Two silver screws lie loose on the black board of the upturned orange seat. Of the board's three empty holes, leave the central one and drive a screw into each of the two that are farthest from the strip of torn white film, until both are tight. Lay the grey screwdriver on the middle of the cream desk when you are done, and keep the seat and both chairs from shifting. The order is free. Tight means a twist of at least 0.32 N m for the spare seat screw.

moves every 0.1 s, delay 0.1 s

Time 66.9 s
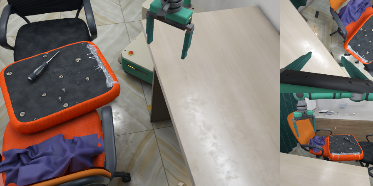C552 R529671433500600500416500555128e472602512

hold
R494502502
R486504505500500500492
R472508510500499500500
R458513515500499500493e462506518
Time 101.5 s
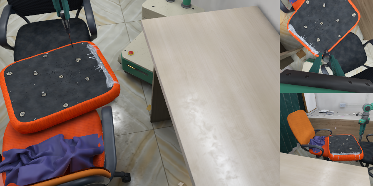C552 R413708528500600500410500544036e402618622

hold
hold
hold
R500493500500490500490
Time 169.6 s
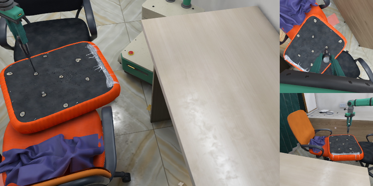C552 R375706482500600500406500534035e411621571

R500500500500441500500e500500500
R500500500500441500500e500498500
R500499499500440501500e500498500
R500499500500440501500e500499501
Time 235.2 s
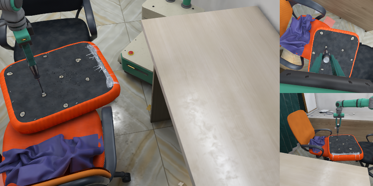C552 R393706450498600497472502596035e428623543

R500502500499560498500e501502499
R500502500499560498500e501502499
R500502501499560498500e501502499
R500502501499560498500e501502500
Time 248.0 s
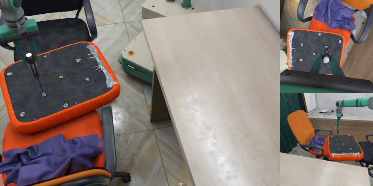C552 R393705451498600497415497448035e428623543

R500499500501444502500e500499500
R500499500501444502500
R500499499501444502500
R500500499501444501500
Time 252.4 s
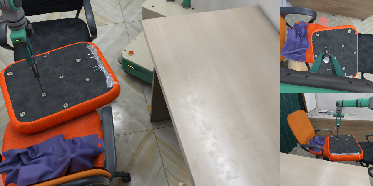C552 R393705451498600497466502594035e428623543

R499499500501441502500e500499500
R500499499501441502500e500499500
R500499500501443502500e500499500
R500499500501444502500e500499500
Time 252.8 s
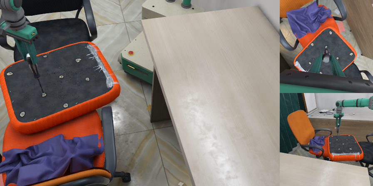C552 R393705451498600497406499533035e428623543

R499499500501443502500e500499499
R499500500501443502500e501499499
R500500500501444502500e501499499
R500499500501444502500e500499499
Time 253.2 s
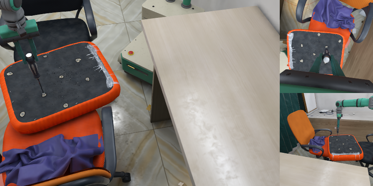C552 R393705451498600497418497443035e428623543

R500499499501444502500e501499499
R500499499501444502500e501500499
R500499500501443502500
R500500500501443502500
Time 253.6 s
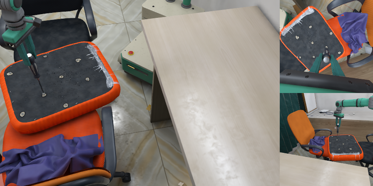C552 R393705451498600497489497401035e428623543

R500500500501444501500e501498499
R500501499501451501500e502497498
R499503500500472501500
R500506500500498500500
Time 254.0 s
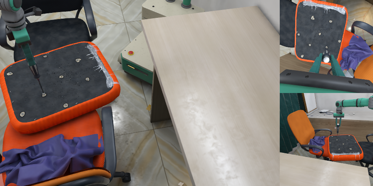C552 R393706450498600497553498415035e428623543

R500504500500527499500
R501502500499547499500
R500502501499555498500e499501501
R499502501498557498500
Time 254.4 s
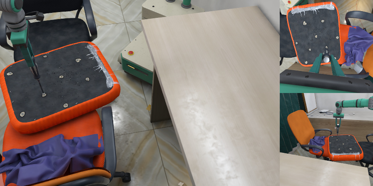C552 R393706451498600497498497400035e428624543

R500502500499558498500
R500502500499558498500e501501499
R501502500499557498500e500499500
R501502501499557499500e499500501
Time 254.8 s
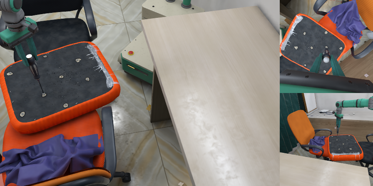C552 R393706451498600497423497436035e429623543

R501502501499557498500e500502501
R500502501499557498500e501502500
R500502500499557498500e501501499
R501502500499557498500e501501499
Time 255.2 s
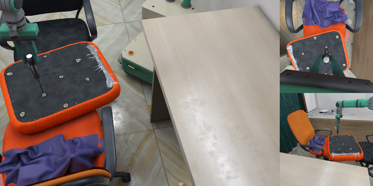C552 R393706451498600497401499515035e428624543

R501502500499558498500e501502500
R501502501499559498500e501502500
R501502501499560498500e501502500
R501502500499560498500e501502499
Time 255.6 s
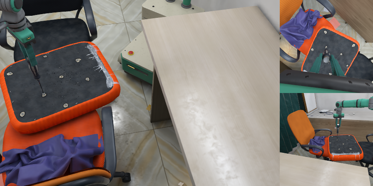C552 R393707451498600497439501579035e428624543

R500502500499560498500e502502498
R500502500499560498500e502502498
R500502500499560498500e501502499
R501502500499560498500e501502499
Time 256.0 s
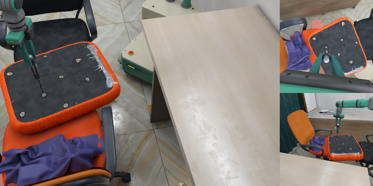C552 R393707450498600497523504597035e428624543

R501502501499560498500e501502499
R500502501499560498500e501502499
R500502501499544498500e501502499
R501502500500520499500
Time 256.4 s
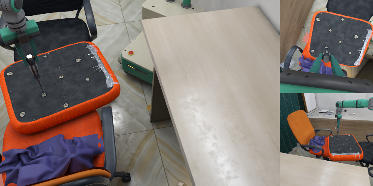C552 R393707450498600497591503541035e429625543

R501502500
hold
hold
R501499501500485500500
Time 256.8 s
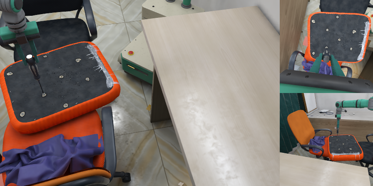C552 R393707450498600497593503538035e429625542

R501496501501461501500
R500495501502446501500e500496499
R500497500502442501500e501495498
R500498500501441502500e500497500
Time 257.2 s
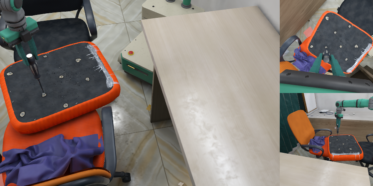C552 R393705450498600497546503589035e428624543

R500499501501441502500e499499501
R500499501501441502500e499499500
R500500501502441502500e500499500
R500500500502441502500e501499499
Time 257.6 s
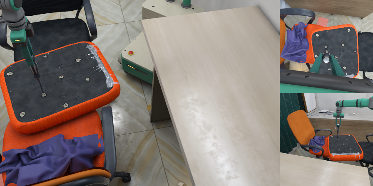C552 R393705451498600497470502595035e428623543

R500499500501441502500e500499499
R499499500501442501500e500499500
R499499500501443502500e500499500
R500499500501443502500e500499500
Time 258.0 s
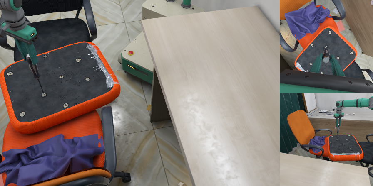C552 R393705451498600497407499538035e428623543

R500499500501443502500e500499500
R499500500501444502500e501499499
R500500499501444502500e501499499
R500499500501443502500e501499499
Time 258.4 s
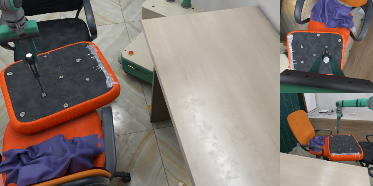C552 R393705451498600497416497446035e428623543

R500499500501443502500e500499500
R499499500501444502500e500500499
R500499499501444502500e501500499
R500499499501444502500e501499499
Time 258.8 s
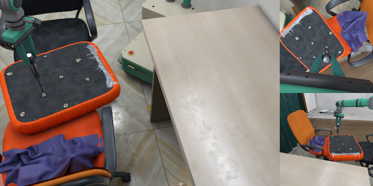C552 R393705451498600497485497401035e428623543

R500499499501444502500e500499500
R500500500501447501500
R500503500501467501500
R500506500500492500500
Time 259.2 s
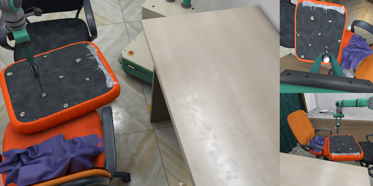C552 R393705450498600497550499414035e428623542

R500505500499522499500
R500502501499545499500e500500500
R500502501499555498500e500499500
R500502501499556498500
